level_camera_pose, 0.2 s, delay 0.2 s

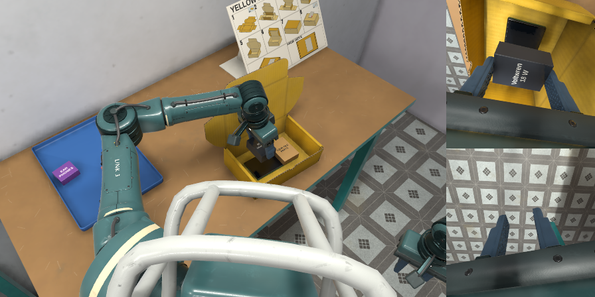R 406 784 278, 1 100 2, -83 0 56, 35. L 101 763 626, 18 98 12, -56 0 83, 69. Base. Camera 879, 0 78 63, 100 1 0
R602696320501600502417500556035 L525691406518598512444500583069 B500500500

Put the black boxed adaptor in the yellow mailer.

R601696319 L525702406518598512444500583061
